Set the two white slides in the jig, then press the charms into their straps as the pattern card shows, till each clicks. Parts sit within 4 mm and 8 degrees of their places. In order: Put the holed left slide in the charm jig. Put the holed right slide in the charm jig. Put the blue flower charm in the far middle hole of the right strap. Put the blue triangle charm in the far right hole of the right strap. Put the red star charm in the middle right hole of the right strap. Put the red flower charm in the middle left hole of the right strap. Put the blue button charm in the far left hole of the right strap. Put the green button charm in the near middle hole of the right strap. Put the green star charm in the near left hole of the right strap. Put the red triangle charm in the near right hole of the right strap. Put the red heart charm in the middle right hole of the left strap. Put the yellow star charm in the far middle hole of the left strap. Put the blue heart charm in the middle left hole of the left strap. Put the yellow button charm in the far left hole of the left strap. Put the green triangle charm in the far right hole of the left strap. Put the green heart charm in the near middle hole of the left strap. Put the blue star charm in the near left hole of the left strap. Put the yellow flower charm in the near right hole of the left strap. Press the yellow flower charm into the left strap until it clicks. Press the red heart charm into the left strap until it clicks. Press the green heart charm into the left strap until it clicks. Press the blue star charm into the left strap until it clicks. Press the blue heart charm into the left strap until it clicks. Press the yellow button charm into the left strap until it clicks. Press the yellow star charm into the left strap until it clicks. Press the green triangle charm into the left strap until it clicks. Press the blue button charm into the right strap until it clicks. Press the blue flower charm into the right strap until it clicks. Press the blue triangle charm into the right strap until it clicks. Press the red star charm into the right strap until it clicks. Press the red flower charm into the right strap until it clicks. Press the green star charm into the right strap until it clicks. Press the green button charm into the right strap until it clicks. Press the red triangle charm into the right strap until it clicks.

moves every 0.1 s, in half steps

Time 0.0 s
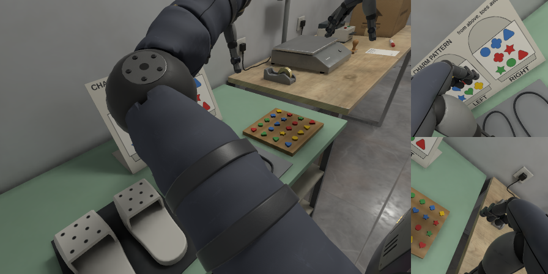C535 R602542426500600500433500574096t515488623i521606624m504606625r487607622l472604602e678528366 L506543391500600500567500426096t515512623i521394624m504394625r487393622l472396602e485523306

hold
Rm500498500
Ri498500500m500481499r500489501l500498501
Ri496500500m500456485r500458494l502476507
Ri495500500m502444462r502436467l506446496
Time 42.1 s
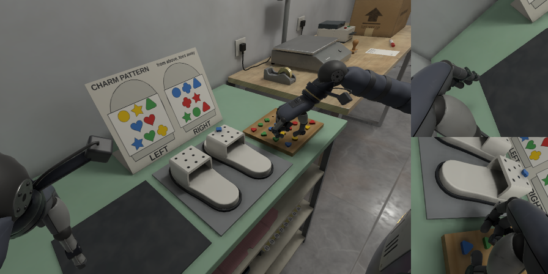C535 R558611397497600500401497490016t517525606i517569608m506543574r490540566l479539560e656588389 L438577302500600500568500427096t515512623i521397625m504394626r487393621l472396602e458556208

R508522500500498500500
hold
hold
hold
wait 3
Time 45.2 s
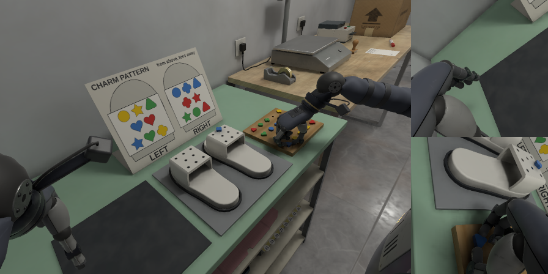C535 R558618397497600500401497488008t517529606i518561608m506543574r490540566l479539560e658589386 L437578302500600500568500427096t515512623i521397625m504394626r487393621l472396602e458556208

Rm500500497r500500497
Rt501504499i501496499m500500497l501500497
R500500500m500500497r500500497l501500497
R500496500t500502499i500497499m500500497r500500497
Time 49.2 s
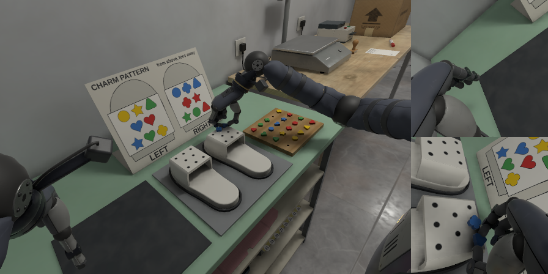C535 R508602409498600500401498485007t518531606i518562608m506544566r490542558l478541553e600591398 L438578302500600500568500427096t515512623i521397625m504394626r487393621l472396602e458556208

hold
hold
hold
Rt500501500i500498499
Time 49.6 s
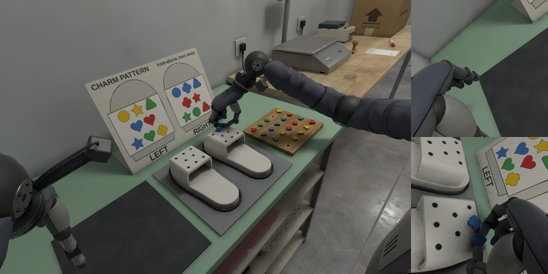C535 R508602409498600500401498485007t518531606i518562608m506544566r490542558l478541553e600591398 L437578302500600500568500427096t515512623i521397625m504394626r487393621l472396602e458556208

R500502500t500499500i500501500
Rt500498500i500502500
Rt500497500i500503500
Rt500496501i500504500
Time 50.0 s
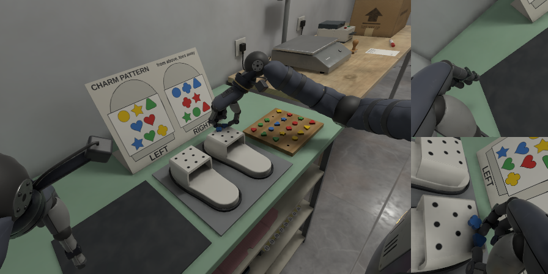C535 R508603409498600500401498485010t518529606i518564608m506544566r490542558l478541553e600591398 L438578302500600500568500427096t515512623i521397625m504394626r487393621l472396602e458556208

Rt499495500i499506500m500500503r500500502l500500502
Rt499497500m500499505
Ri499502499m500500506
Rm500500505r500500502l501498503
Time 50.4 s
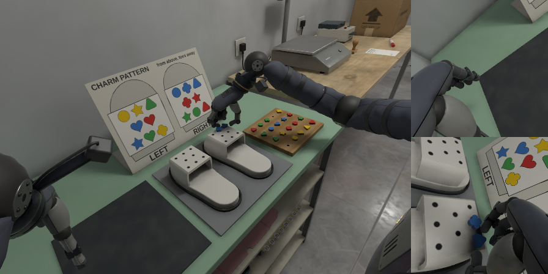C535 R508603409498600500401498485016t517525607i517569608m506544570r490542560l478541555e600591398 L437578302500600500568500427096t515512623i521397625m504394626r487393621l472396602e458556208

Rm500500504l501498503
R500498500r500500502l501499504
R500494500r500500502l500500502
R501486499l500500502
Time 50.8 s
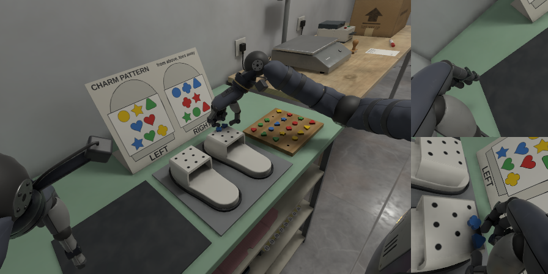C535 R508602409498600500401498485016t517525607i517569608m506544574r490542562l479539558e600591398 L437578302500600500568500427096t515512623i521397625m504394626r487393621l472396602e458556208

R501476499r500500502
R515474507
R536480521500498500500r500499501
R563494534500496500500r500499501
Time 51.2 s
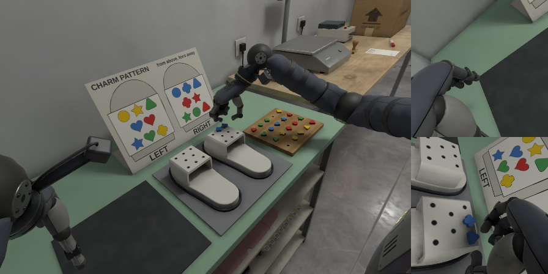C535 R511597411498600500401498485016t517525607i517569608m506543574r490542564l479539560e602589400 L437578302500600500568500427096t515512623i521397625m504394626r487393621l472396602e458556208

R580506543500494500500
R587514547500492500500r500499501
R590518547500492500500
R590520547500492500500
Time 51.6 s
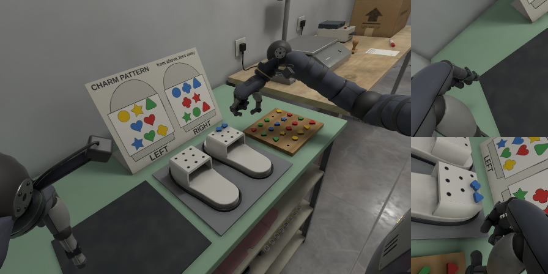C535 R530600421497600500402497480016t517525607i517569608m506544574r490540566l479539560e617590400 L438578302500600500568500427096t515512623i521397625m504394626r487393621l472396602e458556208

R590522547499492499500
R590524547499492499500
R588524546500494500500
R588524546500494500500
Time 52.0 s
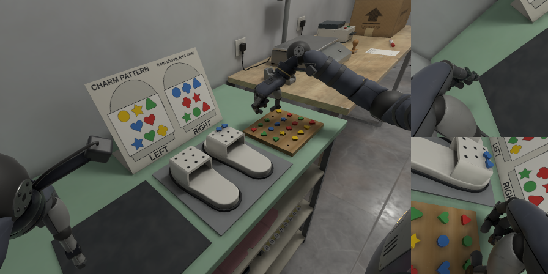C535 R549605430497600500403497474016t517525607i517569608m506544574r490540566l479539560e631590398 L437578302500600500568500427096t515512623i521397625m504394626r487393621l472396602e459556208

R587526547500492500500
R581526544500492500500
R573524538499492499500
R556520529499494499500
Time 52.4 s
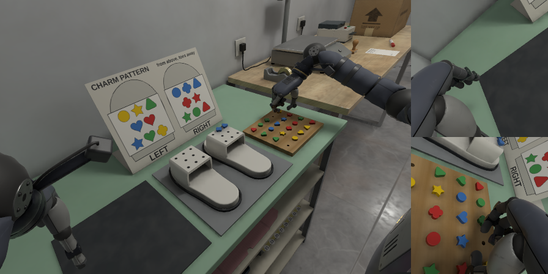C535 R567610439497600499405497469016t517525607i517569608m506544574r490540566l479539560e640588396 L438577302500600500568500427096t515512623i521397625m504394626r487393621l472396602e459556208

R539516521501496499500
R521512510
hold
hold
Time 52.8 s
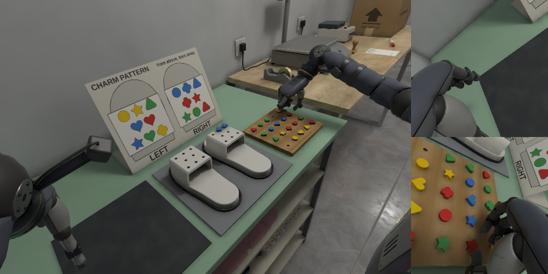C535 R572613442497600499406497467016t517525607i517569608m506544574r490540566l479539560e642588396 L438578302500600500568500427096t515512623i521397625m504394626r487393621l472396602e459556208

hold
hold
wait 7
R501512501
R503522500
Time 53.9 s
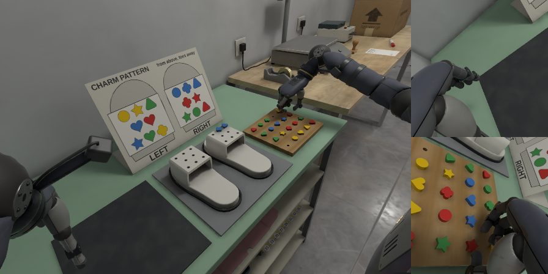C535 R572614442497600500406497467016t517525607i517569608m506544574r490540566l479539560e642588395 L438578302500600500568500427096t515512623i521397625m504394626r487393621l472396602e458556208

R501524499
R500520500
R500514500
R500506500
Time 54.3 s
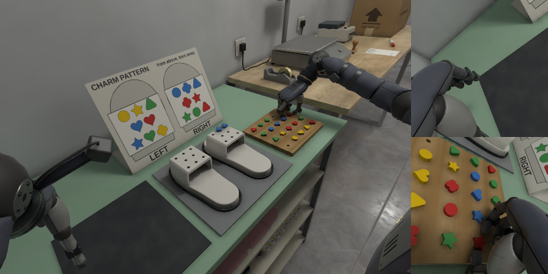C535 R573618442497600499406497467016t517525607i517569608m506544574r490540566l479539560e643590395 L438578302500600500568500427096t515512623i521397625m504394626r487393621l472396602e458556208

R500502500
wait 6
Rt500502500i500498500
Rt501505500i501495500
hold
Ri501495500
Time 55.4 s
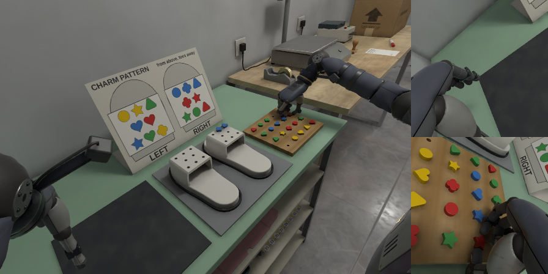C535 R573618442498600500406498467011t517528606i518565608m506543574r490540566l479539560e643590395 L438578302500600500568500427096t515512623i521397625m504394626r487393621l472396602e458556208

Rt500502500i500495500
Rt500499500i499500500
Rt500499499i500499499m500500499l500500499
Rt500501498i501498498m500500497r500500497l501500497
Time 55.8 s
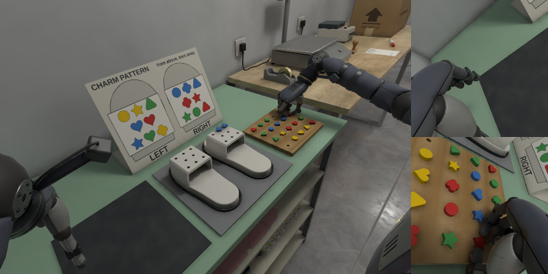C535 R572618442498600499406497467010t517528606i518563607m506544574r490540566l478539559e643590395 L437578302500600500568500427096t515512623i521397625m504394626r487393621l472396602e458556208

Rt500503499i501496499
Rm500500497r500500497
Rm500500497r500500497l500500497
R500496500t500503499i500496499m500500497
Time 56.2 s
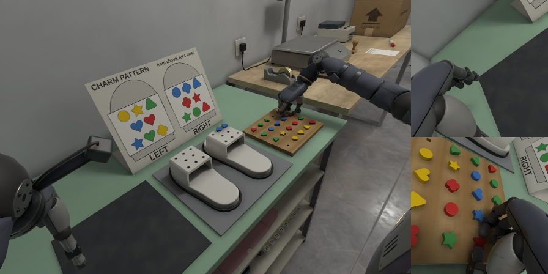C535 R573618442497600499406497467008t517530606i518562608m506544570r490540562l479539555e643590395 L438578302500600500568500427096t515512623i521397625m504394626r487393621l472396602e458556208

R500492500m500500497r500500497
R500486500m500500497r500501498l500501499
R499482499
R490476493
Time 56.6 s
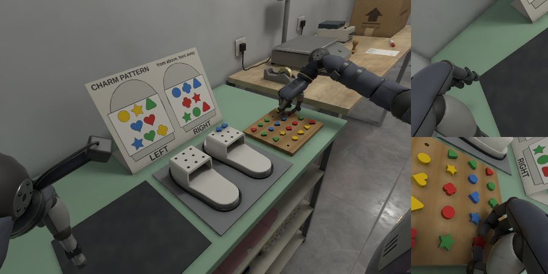C535 R572615442497600500406497467007t518531606i518563608m506544566r490541559l479540554e642589395 L438578302500600500568500427096t515512623i521397625m504394626r487393621l472396602e458556208

R481470485m500501499r499501499l500501499
R461466474
R443464461
R429464452e467498512
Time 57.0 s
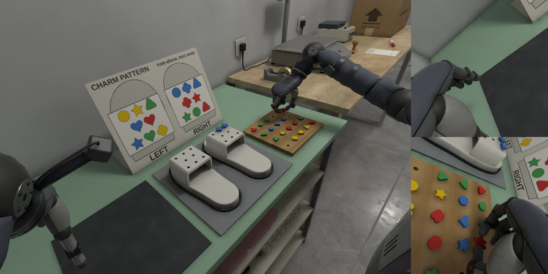C535 R563608435498600500406498467008t518531606i518563608m506545565r490542559l478541553e639589397 L438578302500600500568500427096t515512623i521397625m504394626r487393621l472396602e458556208

R425464450e462496512
R422468447
R421470446
R422474445
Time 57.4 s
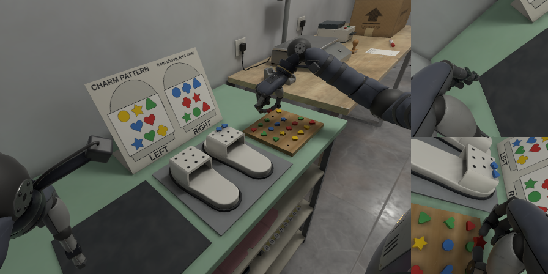C535 R545601424498600500406498467008t518531606i518563608m506545565r490542559l478541553e629589399 L438578302500600500568500427096t515512623i521397625m504394626r487393621l472396602e459556208

R421474446
R421476446499498501500
R419478445
R419482445
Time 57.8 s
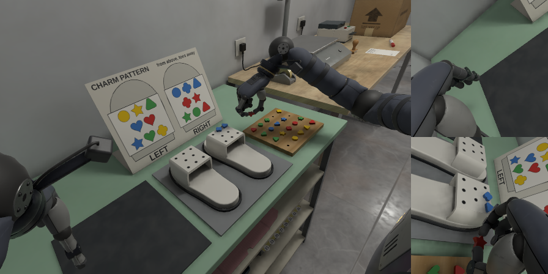C535 R528596413498600499406497466008t518531606i518563608m506545565r490542559l478541553e615589401 L438578302500600500568500427096t515512623i521397625m504394626r487393621l472396602e459556208

R419484445
R426490449
R436496456
R454506469
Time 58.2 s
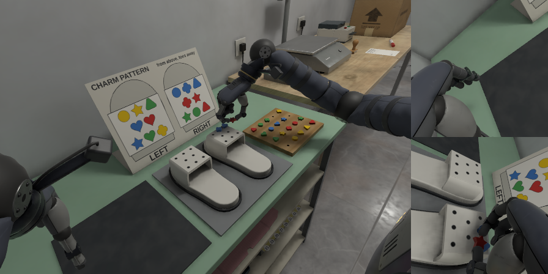C535 R512594403498600499406497466008t518531606i518563608m506545565r490542559l478541553e602588400 L437578302500600500568500427096t515512623i521397625m504394626r487393621l472396602e459556208

R471512481
R487510490
hold
R500502500
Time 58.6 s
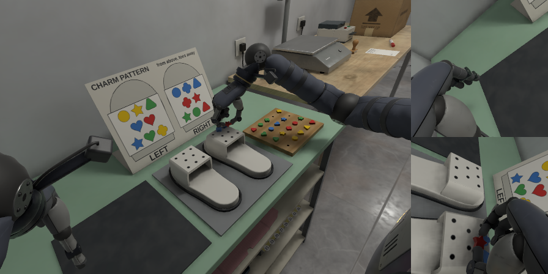C535 R510596401497600499406497466008t518531606i518563608m506545565r490542559l478541553e599589399 L438578302500600500568500427096t515512623i521397625m504394626r487393621l472396602e459556208

hold
hold
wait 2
Rt500501500i501495498
hold
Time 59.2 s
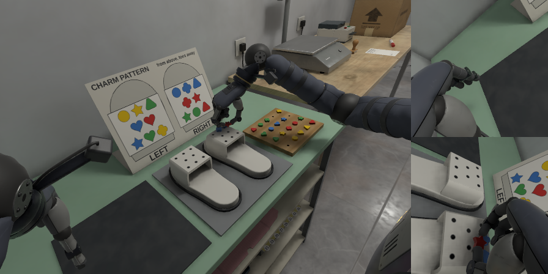C535 R510596401497600499406497466008t518530606i518562608m506545565r490542559l478541553e599589399 L437578302500600500568500427096t515512623i521397625m504394626r487393621l472396602e459556208

hold
hold
hold
R500510500500498500500
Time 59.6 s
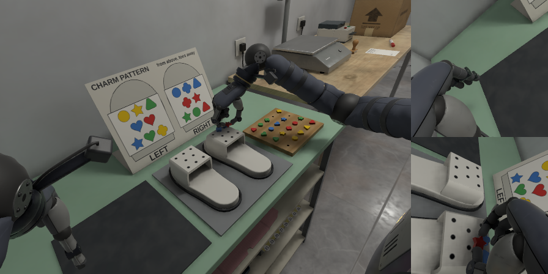C535 R510596401497600499406497466008t518530607i518562608m506545565r490542559l478541553e599589399 L437578302500600500568500427096t515512623i521397625m504394626r487393621l472396602e459556208

R501520501500494500500
R501522501
R500518500
R500516500
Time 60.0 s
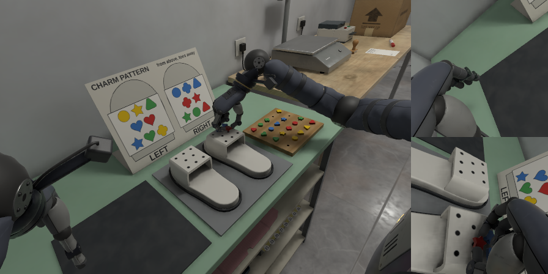C535 R510601401497600499407497464008t518530607i518562608m506545565r490542559l478541553e599591398 L437578302500600500568500427096t515512623i521397625m504394626r487393621l472396602e459556208

R500514500
hold
hold
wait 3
Rt500501499i501497499
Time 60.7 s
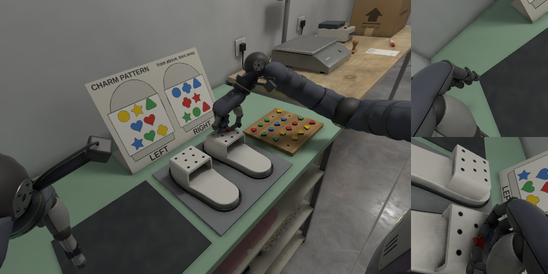C535 R510602401497600499407497464008t518530607i518562608m506545565r490542559l478541553e600592398 L437578302500600500568500427096t515512623i521397625m504394626r487393621l472396602e459556208

R500502500t500501500i500499500
Rt500499500i500501500
Rt500497500i500503500
Rt500496500i500504500
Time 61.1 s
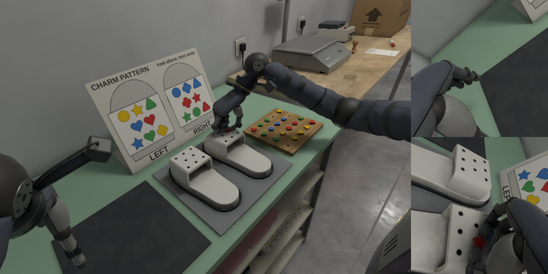C535 R510602401497600499407497464011t518528607i518564608m506545565r490542559l478541553e600592398 L437578302500600500568500427096t515512623i521397625m504394626r487393621l472396602e459556208

Rt499494501i499506500m500500501r500500501l500500501
Rt499497499i499504499m500499505r500500503l500499503
Rm500500506r500500504l500499504
Rt500501499m500500506r500500504l501499504
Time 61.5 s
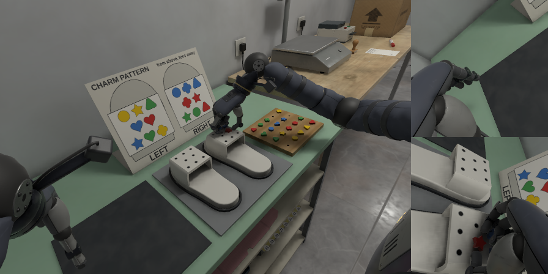C535 R510602401497600499407497464017t517524606i517569608m506544570r490541562l478540556e600592398 L437578302500600500568500427096t515512623i521397625m504394626r487393621l472396602e459556208

R500496500m500500504r500500502l501499503
R500488500r500500502l501499502
R501478499r500500502
R510472502500502500500m500500501l500500501
